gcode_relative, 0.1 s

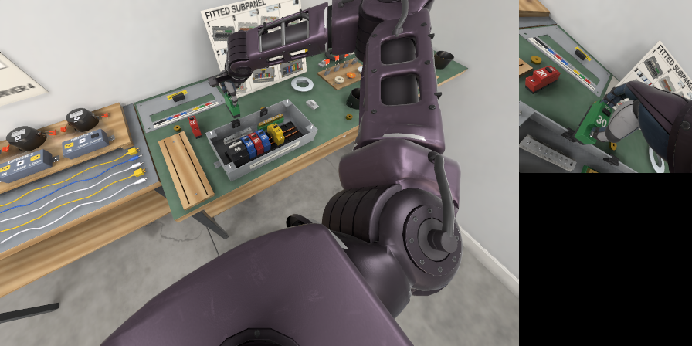R 576 -197 993, 1 0 -100, 100 -5 1, 39, tips 12 13 104, 20 65 105, 6 65 105, -8 34 48, -18 34 44. Base. Camera 107 -35 1380, 41 -23 -88, -50 -87 0

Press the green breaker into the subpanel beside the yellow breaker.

G91 G1 X-19.6 Y-18.4 Z3.4 A0.0 B0.1 C0.4 S24.6
